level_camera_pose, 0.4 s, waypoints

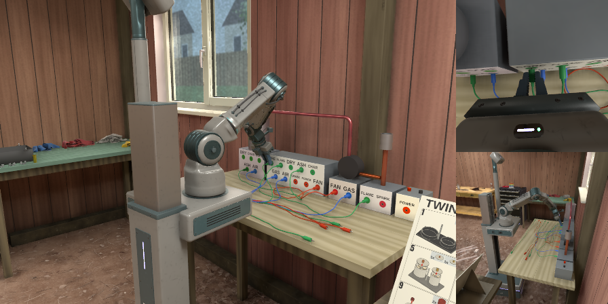R 202 408 1775, 38 87 32, 65 -1 -76, 12. Base. Camera 522, 0 19 98, 100 2 0
R550602694538587532565499424012 B500500500

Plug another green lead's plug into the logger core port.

R554602697541585534565499424008
